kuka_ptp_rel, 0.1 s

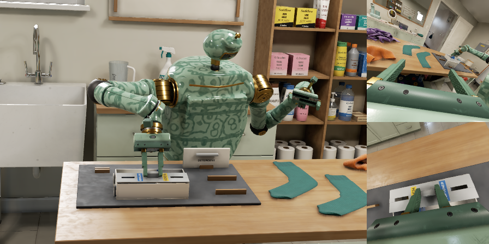R joints 131 69 -114 93 -125 74 24, 640 -471 86, 54 -15 -83, -28 -96 0, 35. L joints -21 20 87 142 -72 91 -55, 282 367 179, 79 -61 -7, -59 -78 19, 110. Torso joints 179. Base. Camera 2038 -1063 652, -87 43 -26, 43 90 5

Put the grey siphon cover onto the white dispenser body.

R: PTP_REL {A1 -0.69, A2 0.39, A3 0.02, A4 0.68, A5 -1.25, A6 -1.47, A7 1.65}
R: GRIP(25.1)
L: PTP_REL {A1 0.01, A2 0.06, A3 -0.09, A4 0.02, A5 -0.06, A6 -0.09, A7 0.08}
